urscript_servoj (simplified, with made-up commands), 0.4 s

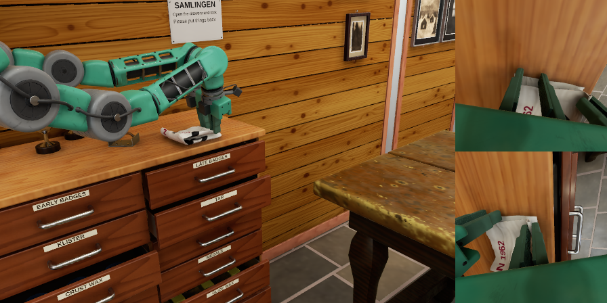R joints -15 38 16 51 159 106 162, 656 -5 967, 22 28 -94, 4 -96 -28, 6. L joints -12 55 8 32 147 105 148, 690 88 952, 14 -3 -99, -20 -98 0, 29. Torso joints 348. Base. Camera -17 -904 1309, 59 73 -34, 77 -64 -5
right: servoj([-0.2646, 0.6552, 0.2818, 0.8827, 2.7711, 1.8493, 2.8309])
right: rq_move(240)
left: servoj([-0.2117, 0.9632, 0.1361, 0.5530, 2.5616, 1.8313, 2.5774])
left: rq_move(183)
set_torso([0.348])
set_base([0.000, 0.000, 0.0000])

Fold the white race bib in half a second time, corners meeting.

right: servoj([-0.2558, 0.6587, 0.2792, 0.8781, 2.7736, 1.8477, 2.8228])
right: rq_move(254)
left: servoj([-0.2119, 0.9613, 0.1361, 0.5541, 2.5620, 1.8299, 2.5781])
set_base([0.000, 0.000, 0.0002])
